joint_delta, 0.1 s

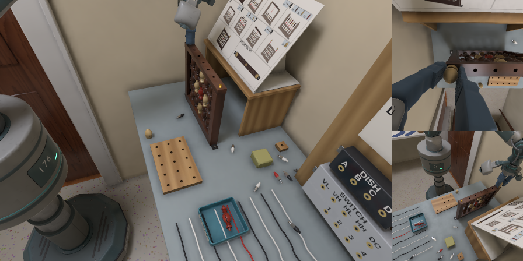R joints -34 52 54 0 73 -147, 629 397 293, 0 0 -100, 1 -100 0, 26. Torso joints 269. Camera 591 -421 690, 6 67 -74, 100 -6 4

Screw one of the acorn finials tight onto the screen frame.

R496492514501494769474
